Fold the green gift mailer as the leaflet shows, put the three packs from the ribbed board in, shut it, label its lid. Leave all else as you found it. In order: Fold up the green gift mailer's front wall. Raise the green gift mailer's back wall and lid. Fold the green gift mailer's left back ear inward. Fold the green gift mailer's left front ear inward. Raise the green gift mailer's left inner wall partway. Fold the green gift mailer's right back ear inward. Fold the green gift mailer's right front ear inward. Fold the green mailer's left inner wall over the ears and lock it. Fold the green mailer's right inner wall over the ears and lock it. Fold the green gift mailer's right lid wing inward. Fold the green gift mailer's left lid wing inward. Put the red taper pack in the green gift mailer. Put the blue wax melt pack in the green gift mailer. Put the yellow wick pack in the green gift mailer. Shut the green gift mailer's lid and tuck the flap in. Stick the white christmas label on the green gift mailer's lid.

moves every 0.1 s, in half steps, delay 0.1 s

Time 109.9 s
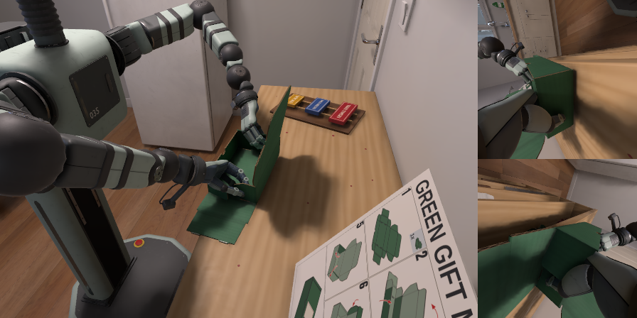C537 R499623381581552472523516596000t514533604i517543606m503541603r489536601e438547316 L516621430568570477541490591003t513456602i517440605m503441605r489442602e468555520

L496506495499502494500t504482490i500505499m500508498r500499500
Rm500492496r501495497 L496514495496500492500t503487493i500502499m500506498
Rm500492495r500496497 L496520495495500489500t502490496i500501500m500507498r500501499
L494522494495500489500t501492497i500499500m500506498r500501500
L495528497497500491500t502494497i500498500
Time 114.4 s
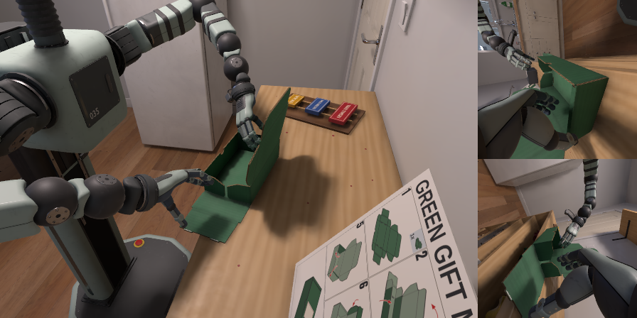C537 R472615363556582512535463586081t513489603i517589604m503590605r489590602e384563295 L510614422557580479541494591067t513496604i518415605m503416605r489418602e471547514

R478532497529508478500 L481494471510496536500i500498500m500499500r500498500
R478532497529510478500 L483496472508496534500i500501500m500502500r500501500e524492453
R481532497528510480500 L485498473507498533500i500502501r500502500
R481530497527508482500e559478494 L485502476506498531500i500503500m500503500r500503500
R482528495527508482500e584490493 L487512479506498523500t501498500m500503500r500503500
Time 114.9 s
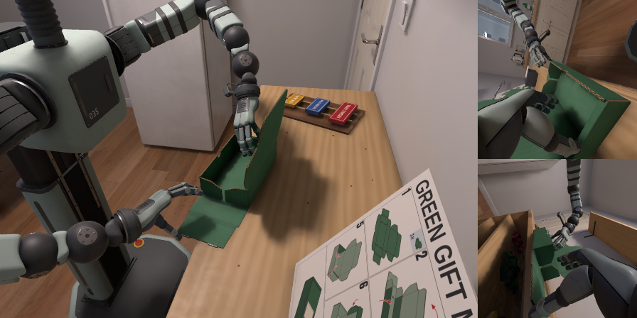C537 R468623362571565527532436570081t513489603i517589604m503590605r489590602e382568295 L505613415530595487540500592074t511503604i518415606m503417605r489418602e476544502

R482526498527508482500 L491530484503500517500i500502500r500503500
R482528498528508480500 L492548487501500513500t504493501i500502500m500503500
R482532498529510478500 L494574491t506489502i500503500m500503500
R485534497531510480500 L498590496t509484503i500503500
R489532498527508482500e525588527 L505586503t513478504i500502500
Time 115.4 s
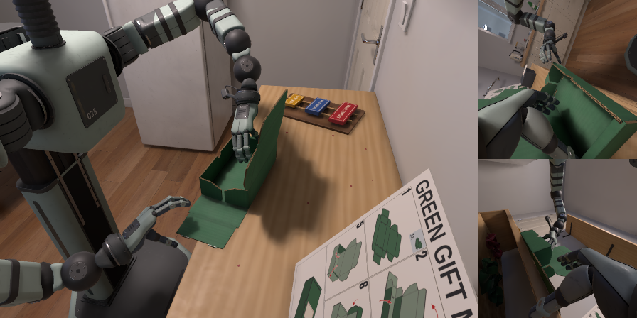C537 R462629362583542535522416549081t513489603i517589604m503590605r489590602e403582298 L502617411527596493538496593080t499518598i518419605m503421605r489421602e479544496

R520492499489496509500e482464491 L514500500498500503500t519476507i500498500m500496500r500496500
Re472426477 Lt525472508
Lt522477504
Lt513481501m500499500
Lt512482501
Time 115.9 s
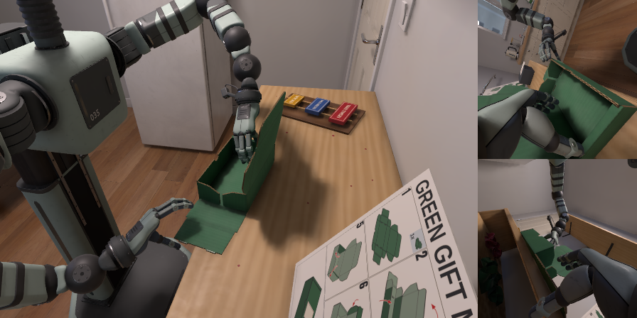C537 R464629362581547535525419553081t513489603i517589604m503590605r489590602e400577296 L505614410528596495537494593075t513505604i518417605m503417605r489417602e479542495

Lt512482501
R493508500505504496500 L497518505t504493501i500503500m500504500r500504500
R477520494515506488500e508554513 L495512504t501491501m500502500r500506500
R467526492522508486500e498574518 L495504504t501479501i500510501m500506500
R467524492522508486500e482574519 L498498503t503463498i499517501m500508500
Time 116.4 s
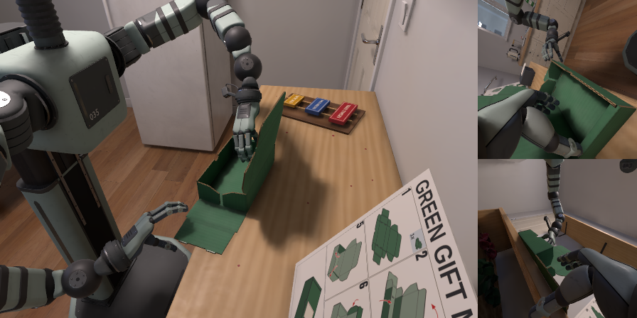C537 R461632361585539536521413545081t513489603i517589604m503590605r489590602e401586298 L504614411527596494537495593069t511503604i518421606m503420605r489422602e478542496

R470522494519508486500e461570519 L498494503t504459496i499519501m500510500
R472522496519508486500e442566522 L493496500495502504500t503506499i500495499m500498500r500498500
R472522496518506488500e435562526 L487498494494502506500t502526500
R472522496518506488500e433560532 L484498492494502508500t500533500m500494500
R477516494511506491500e448544528 L481500489492504512500t499514499
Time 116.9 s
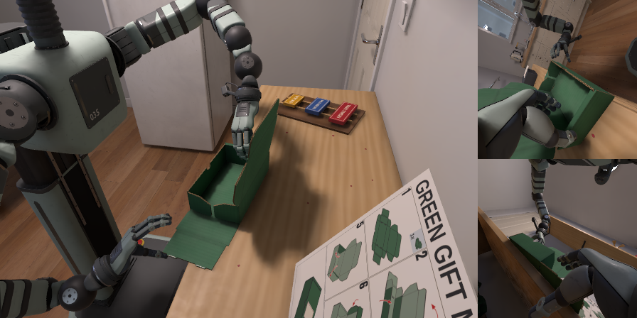C537 R454637359591522536512405528081t513489603i517589604m503590605r489590602e387603305 L502613409522597490539500592063t513499605i517423606m503422605r489421602e478543497

Re474520514 L477500487491504513500t499502500i500498500
L482514491493502510500
L491538496
L496556499
L497560501t500499500
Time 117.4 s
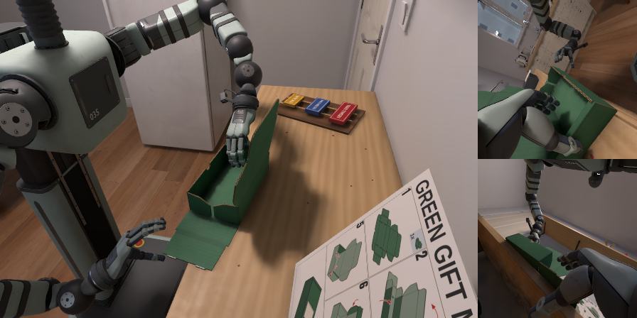C537 R453638358592520535511404526081t513489603i517589604m503590605r489590602e383605306 L498620407515598486540507591067t512501605i517421606m503422605r489421602e480548496

L499542502
L499520502
Lt500499500
hold
hold
R499500502
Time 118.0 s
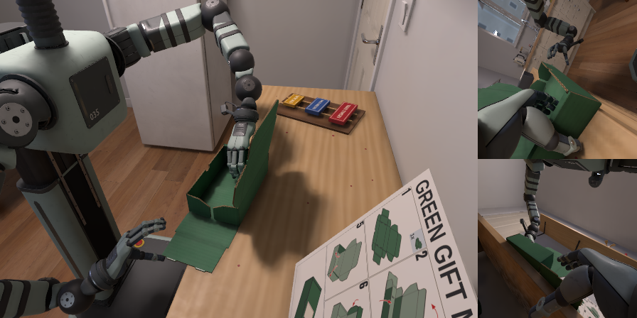C537 R453638358592520535511404526081t513489603i517589604m503590605r489590602e383605306 L498625407515598486540507591066t512500605i517421606m503422605r489421602e481551495

hold
R497500505 L497500505
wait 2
L498498503
hold
R498498499 L498496503
R493498488 L499476504
R489496473 L500450507
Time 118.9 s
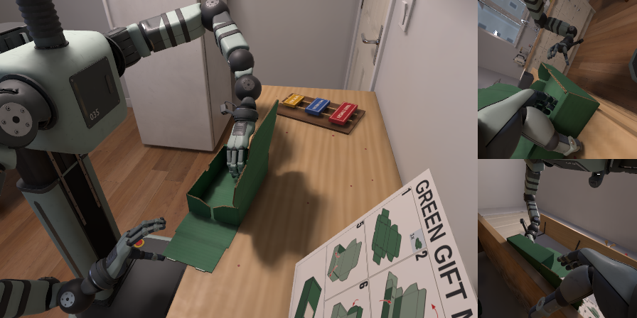C537 R452638358592520535511404526081t513489603i517589604m503590605r489590602e383605306 L498625407515598486540507591066t512500605i517421606m503422605r489421602e481550496

R486496467501498498500 L500436507e489472509
R487496465 L498438506e490476508
R487496465 L496446495e494478498
R488496468 L491456482e498480484
R493498478 L486474467503500499500e504484472
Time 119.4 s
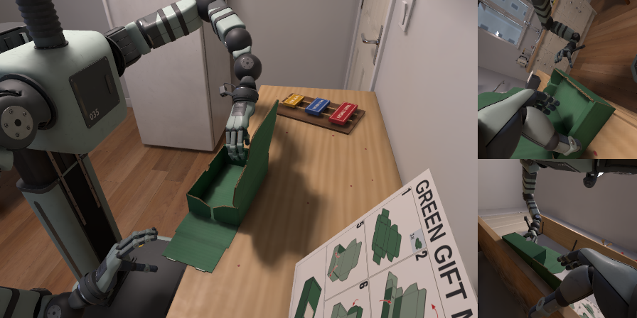C537 R449637349591519536510404525081t513489603i517589604m503590605r489590602e377602306 L498610407515598486540507591066t512500605i517421606m503422605r489421602e478543497

R497498491500500500500 L481492456504498498500
L481508456505498496500
L485520466503498495500
L490536479
L494548491
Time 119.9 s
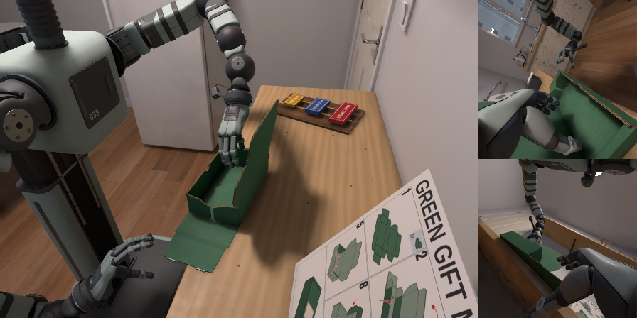C537 R449637347591519536510404525081t513489603i517589604m503590605r489590602e376602305 L494611397518598490539503592066t512500605i517421606m503422605r489421602e481542487

L497554498500500500500
L497556501
L497536501
L497514501
hold
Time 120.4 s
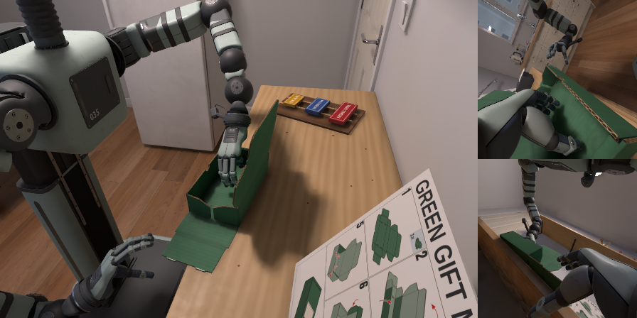C537 R449637347591519536510404525081t513489603i517589604m503590605r489590602e376602305 L494623396518598490539502592066t512500605i517421606m503422605r489421602e483548485

hold
R503522507 L499516502
R506542509e490544529 L500532500e508526496
R509550508e486550536 L499536502
R512544508e491544535 L501526503
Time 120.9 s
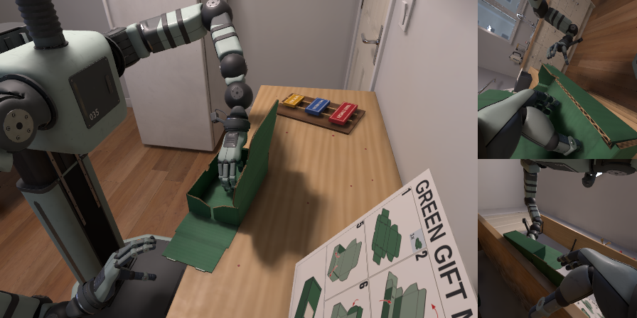C537 R450643348591519536510404525081t513489603i517589604m503590605r489590602e374609310 L494627395518598489539503592067t512501604i517421606m503422605r489421602e484551484

R521534509e500538529 L501526506
R532524509e503526521 L503524507
R541510511e506514509 Lt502497501
R539494509496500502500e510496492 Li501500500
R527472503492500504500 Lt502496501
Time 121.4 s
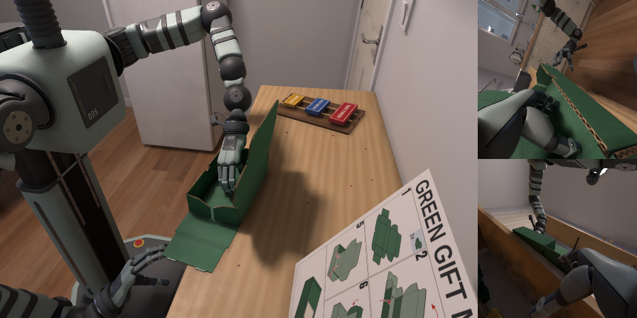C537 R457649350591519536510404525081t513489603i517589604m503590605r489590602e375615315 L493627395519598489539502592068t511502604i517422605m503422605r489421602e484551484

R512452496486500507500t500502500i500498500m500498500r500499500
R503440492477500509500t500505501i500495501m500495500r500495500 Lt502495500
R501438496472500513500t500507501i500494501m500493500r500494500
R503438499468500515500t500509501i500493500m500491500r500492500 Lt503494500
R508440503467500514500t500510501i500491500m500491500r500491500 Lt503494501i501500500
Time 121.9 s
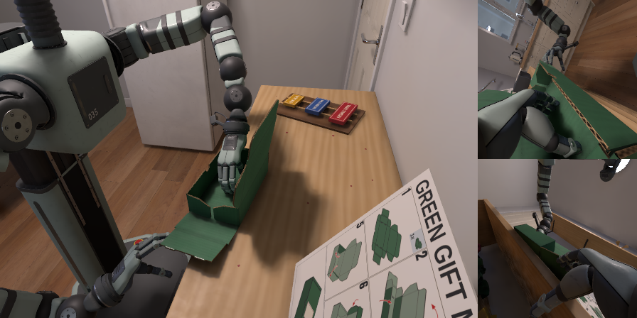C537 R459636349589533531518411542077t513494604i517583605m504583605r489584602e376591300 L494627395519598490539502592068t512502604i517421605m503422605r489421602e484551484

R514442504467498514500i500496500m500495500r500491500
R517446507467498514500i500495500m500495500r500496500 Lt503494501
R523448508467498517500t499504498i500494500m499494500r500495500 Li502501500
R528448509469498518500t499506499i500490500r500493500 Lt503493501
R535450509469496518500t500509499i500495500m499495500r500494500
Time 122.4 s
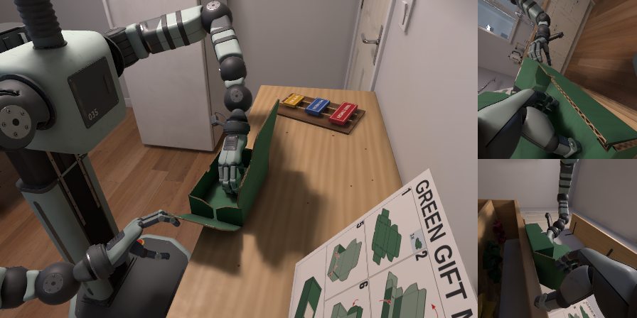C537 R462623350583552518528432567055t513505605i517573605m504571605r489574602e375566296 L494627395519598490538502592068t512502604i517420605m503422605r489421602e484551484

R539452509469496518500t500504500i500495500m499496500r500495500
R544454513469496520500t500504500i500497500r500496500 Lt504493501i502502501
R549454516470494523500t500504500i500496500m500499500 Lt504492502
R552458520473494523500t501518497i500490499m500496499
R550464522476494522500t503531491i500482496m500491498 Lt505492502i502503501
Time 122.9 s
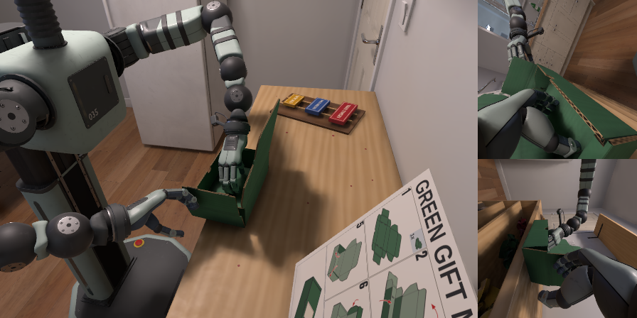C537 R473611353572569504534459584040t513513604i517566605m503566605r489567602e376561296 L494627395519598490538502592067t512501604i517420605m503422605r489421602e484551484

R547472527478490519500t500498500i501501500m500500501e570580492 Lt505492501i502503501
R542480531479484513500e589570500 Lt504495501
R537492539481480507500m500507502e587550503 Lt502488501i500507501m500503500
R528502541483484501500m500505500e578532509 Lt502478500i500512501m500506500
R523514542480496494500i500502500m500505500e563526511 Lt502469498i500517500m500509500
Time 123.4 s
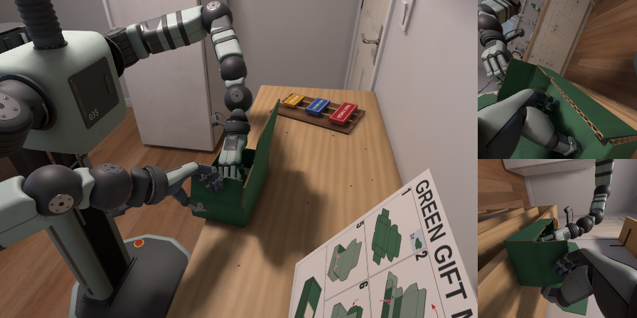C537 R484606360564577499527479594036t513515604i518563605m503565606r489566602e396577296 L494627395519598490539502592066t512501605i517421606m503423605r489421602e484551484

R520526542477508487500m500501500e558522515 Lt502470498
R516536537476514489500i500506501m500499500e553516511 Lt503477499i500513500m500502500
R511540527478516493500i500507501m500498500e549524516 Lt504492499i500506500m500497500
R507538512482514498500i500507501 Lt504502500i501502500m500495500
R500536500489510502500 Lt504508501i501499500m500495500
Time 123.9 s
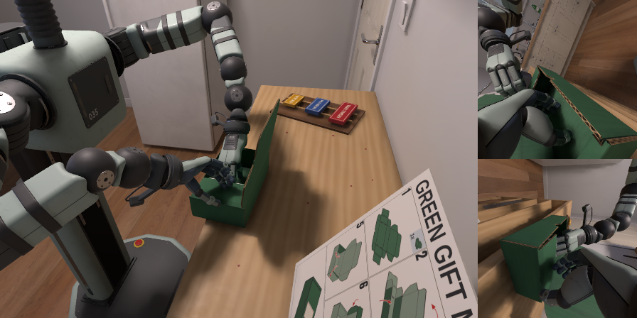C537 R488613368569569479534495594040t513513604i517565605m503566606r489566602e408582299 L494627395519598489539503592041t509482604i516428606m503428605r489421602e484551484

R499532497493508503500i500503500 Lt504510501i501498500m500496500
R498528499496504502500t500501501i500499500m500498500r500498500 Lt504512501i501497500
R500522500t500505501i501496500m500494500r500495500 Lt504513501i501495500m500498500
R502514497496498502500t500505500i501501500r500495500 Lt504514501
R501512496496496502500t500505500i501502500m500494500r500495500 Li501494500
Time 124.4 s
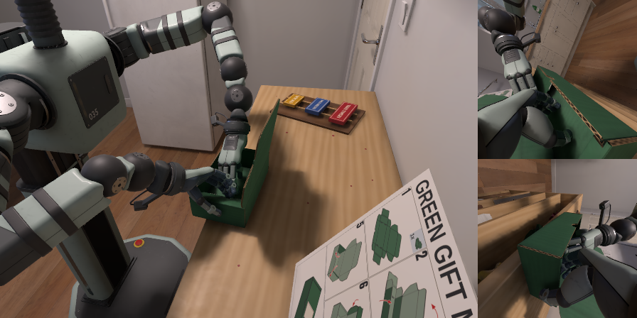C537 R488619367567569473538500593037t513515605i517567606m503563606r489564602e409585300 L494627395519598488539504592044t509483604i517429606m503423605r489421602e484551484

R501510496496496502500t500505500m500494500r500494500 Lt504514501m500499500
R500510493496496502500t500505500m500499500r500494500 Lt504514501
R502510494496496502500t500505500r500494500 Lt504514501
R502510494496496502500t500505500r500494500
R501510496495496504500t500505500r500494500 Li501497500
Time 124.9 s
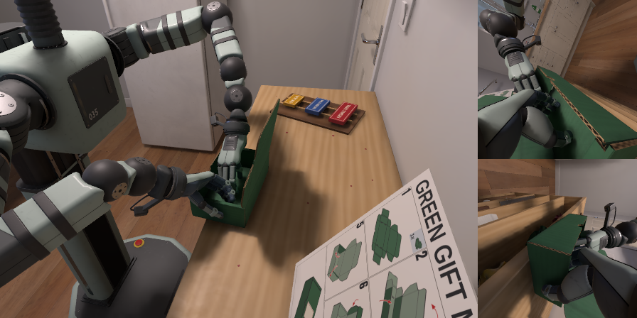C537 R488621366567569473534503594031t513522605i518570605m503561606r489555603e408585300 L494627394519598489539503592048t509484604i517425606m503422605r489421602e484551484

R501508496495496504500t501507498i500496500m500496499r500505500
R502506497496496502500t501508498i500495500 Lt504514500
R501504496496496502500t501509497i500493500m500493499r500504499
Rt501509497i500494499
R501500498499498502500t501509497i500494499m501493498r500498499
